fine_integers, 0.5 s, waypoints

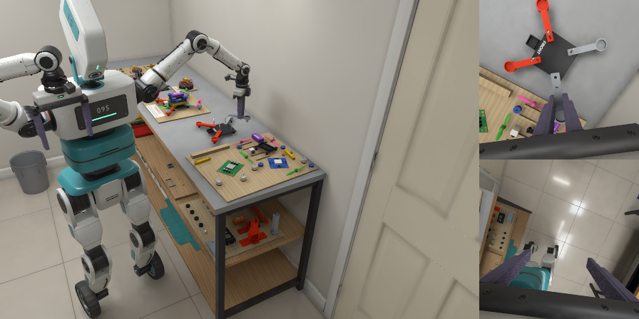R 318 -194 403, 0 0 -100, 0 -100 0, 128. L 123 743 119, 0 0 -100, -46 89 0, 17. Base. Camera 1452 -514 1020, -61 58 -54, 67 74 3
31811,-19395,40342,-31402,2,-8,12800,12314,74291,11878,-7386,30504,-51,1670,0,0,0

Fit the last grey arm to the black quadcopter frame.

31765,-19425,40365,-31405,0,14,12800,11854,75078,11980,-8558,30174,76,0,-4,5,1
